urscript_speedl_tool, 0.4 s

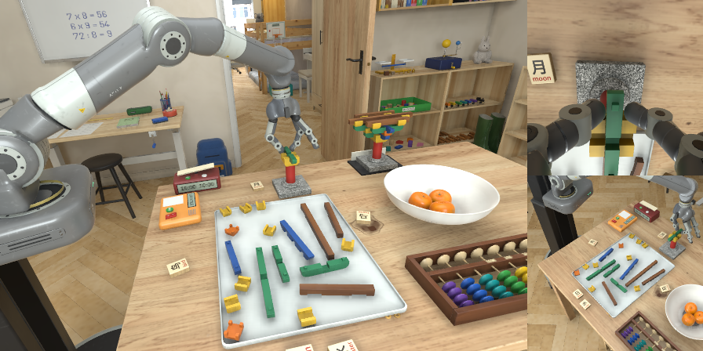R 53 402 1014, 6 100 0, 98 -6 19, 17, tips 0 -22 176, 30 102 174, 0 19 178, -30 97 176. Base. Camera 552, -3 45 89, 100 7 0

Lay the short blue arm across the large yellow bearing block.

speedl(in_tool([0.000, 0.002, -0.030, 0.00, 0.00, 0.00]), a=5)
rq_move(221)
set_thumb([0.000, 0.000, 0.000])
set_index([0.000, 0.039, -0.030])
set_middle([0.000, 0.000, 0.000])
set_ring([0.000, 0.050, -0.032])
set_base([0.000, 0.000, 0.000])
